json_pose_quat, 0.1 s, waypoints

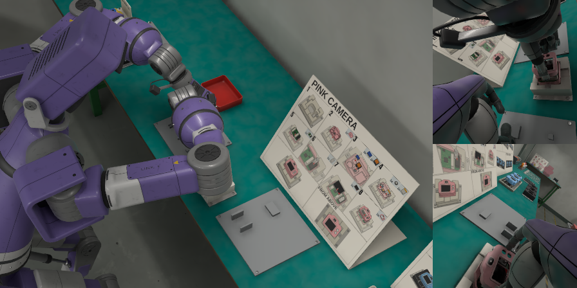R 472 -117 71, 3 0 -100, 10 -99 1, 45, tips 15 6 125, 15 88 126, 6 44 63, -10 42 56. L 512 37 93, 0 0 -100, -68 74 0, 9, tips 18 -30 106, 18 -65 108, 6 -43 74, -10 -40 66. Base. Camera -7 -1058 1437, 30 57 -76, 89 -46 0
{"right": {"position": [0.472, -0.117, 0.071], "rotation": [0.002, 0.999, 0.050, 0.013], "gripper": 0.045, "thumb": [0.015, 0.006, 0.125], "index": [0.015, 0.088, 0.126], "middle": [0.006, 0.044, 0.063], "ring": [-0.010, 0.042, 0.056]}, "left": {"position": [0.512, 0.037, 0.093], "rotation": [0.001, -0.363, 0.932, 0.000], "gripper": 0.009, "thumb": [0.018, -0.030, 0.106], "index": [0.018, -0.065, 0.108], "middle": [0.006, -0.043, 0.074], "ring": [-0.010, -0.040, 0.066]}, "base": [0.000, 0.000, 0.000]}

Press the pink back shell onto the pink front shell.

{"right": {"position": [0.470, -0.116, 0.063], "rotation": [0.000, 1.000, 0.026, 0.010], "gripper": 0.029, "thumb": [0.015, 0.024, 0.124], "index": [0.016, 0.070, 0.125], "ring": [-0.010, 0.043, 0.056]}, "left": {"position": [0.511, 0.036, 0.094], "thumb": [0.018, -0.029, 0.106], "index": [0.017, -0.065, 0.108], "middle": [0.006, -0.043, 0.075]}}
